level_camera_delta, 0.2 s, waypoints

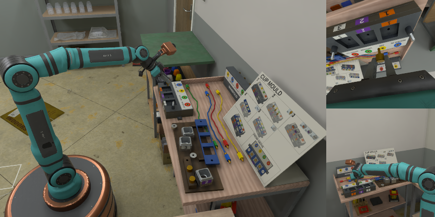R 25 674 1142, 68 73 9, -14 1 99, 22. Camera 1671, 0 61 79, 100 0 0

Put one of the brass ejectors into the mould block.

R495544542501502499478
